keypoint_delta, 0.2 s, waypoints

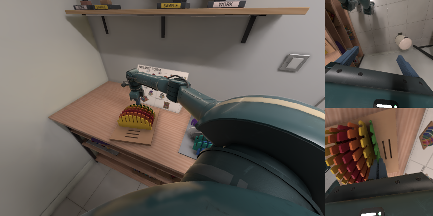R -159 469 585, 0 100 1, 15 -1 99, 3. L -404 127 -147, -1 100 1, -71 0 -71, 110. Base. Head -45 41. Camera 585, 0 65 76, 100 0 0

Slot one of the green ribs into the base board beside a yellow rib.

R500509501502500503501500494 L499500502500500500500500500 B500500500
